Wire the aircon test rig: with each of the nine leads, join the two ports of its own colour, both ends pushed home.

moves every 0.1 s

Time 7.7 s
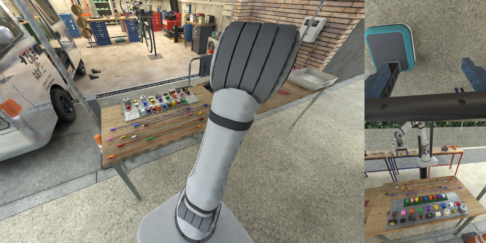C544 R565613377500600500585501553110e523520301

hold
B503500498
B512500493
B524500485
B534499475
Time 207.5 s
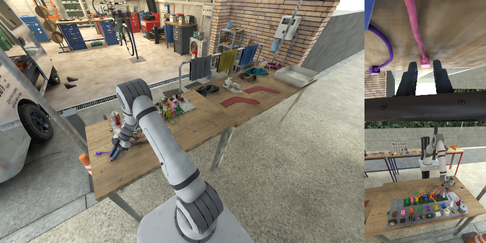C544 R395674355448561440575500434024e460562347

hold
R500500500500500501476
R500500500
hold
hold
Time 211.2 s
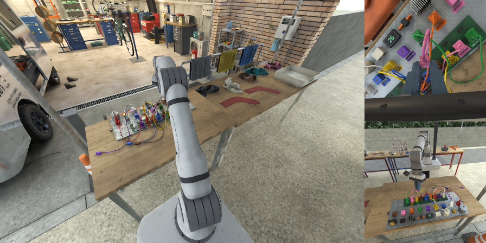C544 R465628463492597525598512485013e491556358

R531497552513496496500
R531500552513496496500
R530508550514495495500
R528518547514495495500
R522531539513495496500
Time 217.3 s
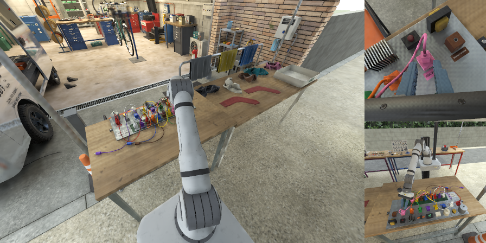C544 R484659487498578562600499503024e498570368

R501459482495504504500
R501457483490507507500
R500456484487510509500
R498457484487511510500
R494461478487511511500
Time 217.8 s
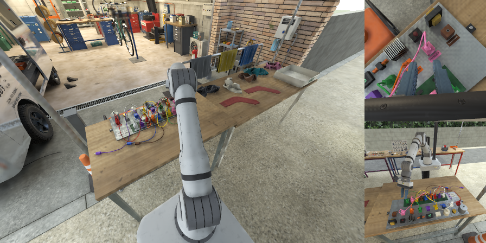C544 R484637478496587550599511490024e500558361

R491467470487510511500
R487476461487510510500
R484484456487511510500
R482492454486511510500
R482496453486511510500
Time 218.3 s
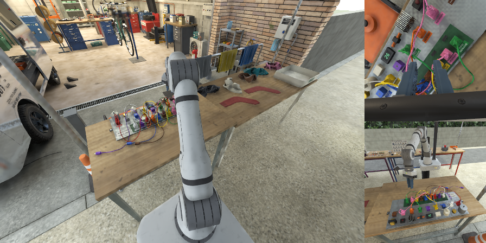C544 R478626462487593533592523470024e500547352

R482499453486511510500
R481501453487511510500
R481503453487510511500
R481504453487510511500
R481504453486510510500
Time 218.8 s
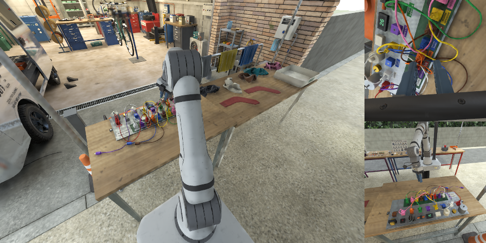C544 R467626436473595513578530445024e500538341

R480504453486511510500
R480503454487511510500
R481503454487511510500
R481505454487510510500
R480509455487510511500
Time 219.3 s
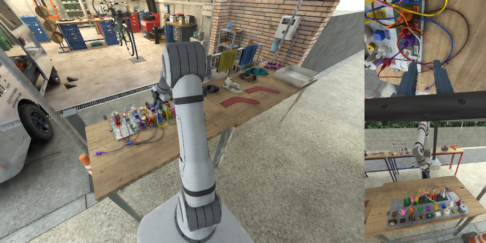C544 R457628412457590499561528425024e500532332

R480513457487511511500
R480518459486511510500
R480523463486510510500
R481528467487510510500
R483533472487511510500
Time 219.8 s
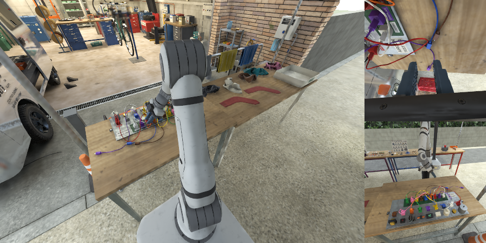C544 R446638392440579489541518410024e499531330

R484536476487511510500
R485538482487510510500
R487538487488509509500
R490534492490509508500
R493529495492507507500
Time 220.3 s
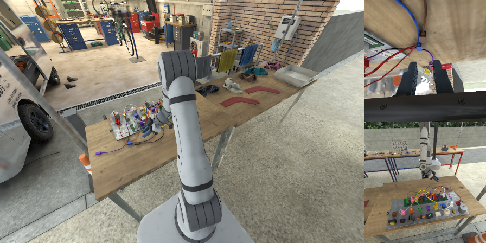C544 R438657384426565485522503403024e495540343

R495523498495504504500
R497518499498502502500
R498509499
R500503499500500500500
hold
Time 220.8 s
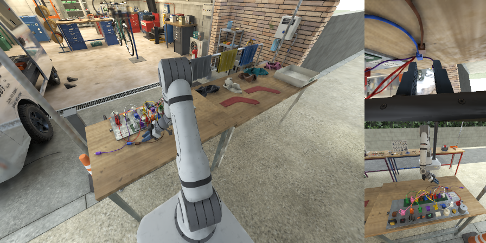C544 R437664383422561486518500402024e494546349

hold
R493504500500501500500
R486508499500503500500
R480513499500504500500
R479514499500504500500
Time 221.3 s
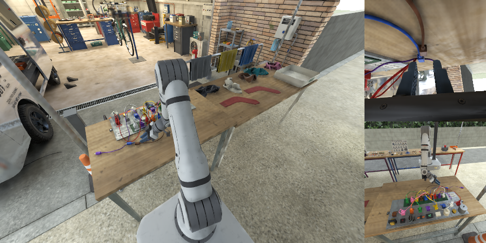C544 R432667383422561488515500401024e491548350

R481514499500503500500
R485513499501502499500
R490511499
R494508499
hold
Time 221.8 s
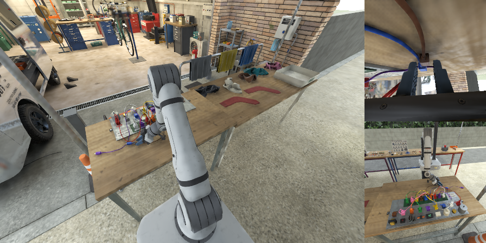C544 R425674383422562491512500401024e485552352

hold
hold
R500500500500500500476
R500500500
hold
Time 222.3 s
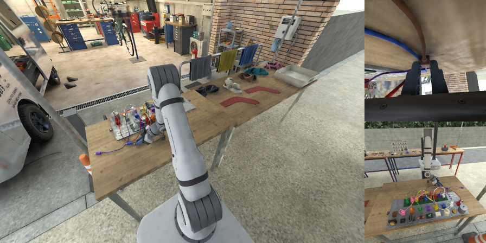C544 R425674383422562491512500401014e485552352

hold
hold
hold
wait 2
R500490500
R501479501
